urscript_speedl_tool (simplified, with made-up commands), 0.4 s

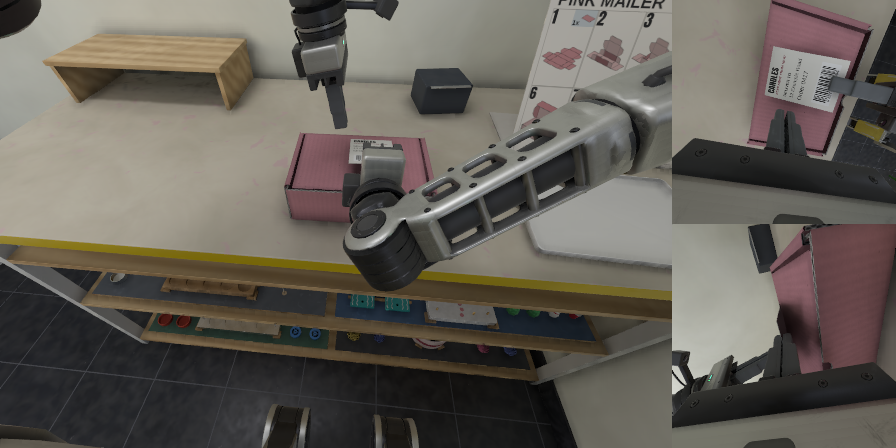R 61 265 348, 8 26 96, -2 97 -26, 0. L 7 233 421, 20 98 -2, -8 0 -100, 3. Base. Head 5 50. Camera 373, 0 77 64, 100 0 0

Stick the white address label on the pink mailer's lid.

right: speedl(in_tool([0.001, 0.015, 0.000, 0.00, 0.00, 0.00]), a=5)
right: rq_move(255)
left: speedl(in_tool([0.102, -0.024, 0.086, 0.01, -0.20, 0.00]), a=5)
left: rq_move(254)
set_base([0.000, 0.000, 0.000])
set_head([0.00, 0.00])
